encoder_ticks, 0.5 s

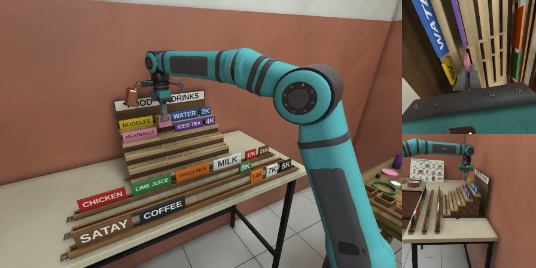R joints -38 19 70 0 91 -69, 687 484 195, 0 -1 -100, -96 -29 0, 7. Base. Camera -137 458 463, 91 -15 -40, -17 -99 -2
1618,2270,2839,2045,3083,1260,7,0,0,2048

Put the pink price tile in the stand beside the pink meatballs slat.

1618,2266,2873,2046,3051,1260,0,0,0,2048
